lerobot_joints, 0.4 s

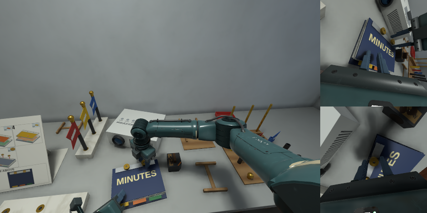R joints 63 25 -84 84 66 -82 -56, 479 -99 49, 1 0 -100, -90 -43 -1, 36. L joints 67 32 -125 120 -18 -61 -31, 376 25 50, 68 -46 -57, -5 -81 59, 19. Torso joints 437. Base. Head -22 34. Camera 111 -33 603, 77 -31 -56, -37 -93 0
{"right_j1.pos": 63.4, "right_j2.pos": 25.5, "right_j3.pos": -83.6, "right_j4.pos": 84.3, "right_j5.pos": 66.2, "right_j6.pos": -81.9, "right_j7.pos": -56.4, "right_grip.pos": 33, "left_j1.pos": 66.7, "left_j2.pos": 31.8, "left_j3.pos": -125.4, "left_j4.pos": 120.2, "left_j5.pos": -18.3, "left_j6.pos": -61.3, "left_j7.pos": -31.2, "left_grip.pos": 18, "t1.pos": 436.5, "forward.pos": 0.0, "left.pos": 0.0, "turn_left.pos": 0.0, "pan.pos": -21.7, "tilt.pos": 34.0}

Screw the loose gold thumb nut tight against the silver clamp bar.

{"right_j1.pos": 67.0, "right_j2.pos": 25.7, "right_j3.pos": -89.1, "right_j4.pos": 84.4, "right_j5.pos": 69.7, "right_j6.pos": -78.4, "right_j7.pos": -103.3, "right_grip.pos": 33, "left_j1.pos": 66.4, "left_j2.pos": 31.8, "left_j3.pos": -125.5, "left_j4.pos": 119.6, "left_j5.pos": -17.9, "left_j6.pos": -60.9, "left_j7.pos": -31.0, "left_grip.pos": 19, "t1.pos": 437.3, "forward.pos": 0.0, "left.pos": 0.1, "turn_left.pos": 0.0, "pan.pos": -21.6, "tilt.pos": 34.0}
